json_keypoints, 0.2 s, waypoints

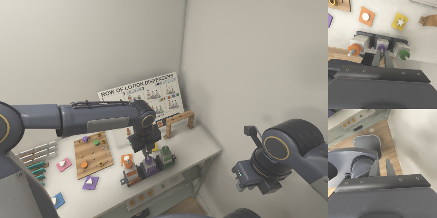R 169 -270 240, 0 0 -100, 0 -100 0, 20. L 384 -4 142, 0 0 -100, 38 -92 0, 12. Base. Camera 52 -15 697, 71 -12 -69, -17 -98 0
{"right": {"points": [169.3, -270.3, 360.0, 169.2, -250.5, 240.0, 169.1, -290.3, 240.0]}, "left": {"points": [384.4, -4.8, 261.5, 390.2, -18.9, 141.4, 378.0, 10.2, 141.6]}, "base": [0.0, 0.0, 0.000]}

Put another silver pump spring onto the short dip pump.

{"right": {"points": [169.4, -270.1, 360.0, 169.4, -250.4, 239.9, 169.2, -290.3, 240.0]}, "left": {"points": [382.6, -3.9, 256.8, 388.1, -17.1, 136.7, 376.8, 10.0, 136.8]}, "base": [0.1, -0.1, 0.000]}
